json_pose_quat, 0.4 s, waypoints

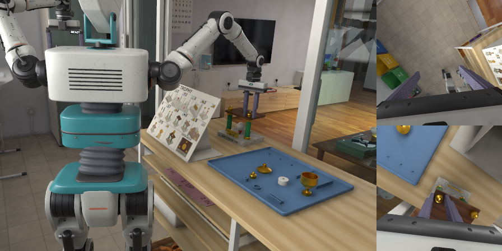R 327 -654 152, 0 0 -100, 66 75 0, 35. L 476 223 382, 0 0 -100, 0 -100 0, 128. Base. Camera -1092 -178 567, 94 -12 -32, -11 -99 5
{"right": {"position": [0.327, -0.654, 0.152], "rotation": [0.002, -0.352, -0.936, 0.000], "gripper": 0.035}, "left": {"position": [0.476, 0.223, 0.382], "rotation": [0.000, 1.000, 0.001, 0.000], "gripper": 0.128}, "base": [0.000, 0.000, 0.000]}

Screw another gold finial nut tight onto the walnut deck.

{"right": {"position": [0.327, -0.654, 0.153], "rotation": [0.000, -0.001, -1.000, -0.003]}}
